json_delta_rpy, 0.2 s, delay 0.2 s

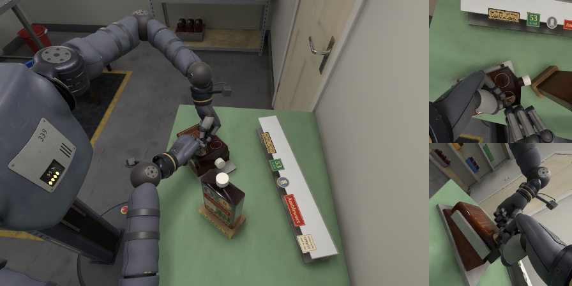R 406 170 116, 45 32 -83, 22 86 45, 0, tips 21 44 81, 17 49 125, 6 44 75, -10 40 66, -22 39 60. L 421 200 120, -29 -75 -59, -54 -38 75, 0, tips 15 -35 125, 17 -52 126, 6 -45 63, -10 -43 56, -21 -42 51. Camera 508 -240 726, -7 59 -80, 100 8 -3

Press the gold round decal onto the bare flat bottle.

{"left": {"position": {"x": 0.8, "y": 1.1, "z": -0.6}}}
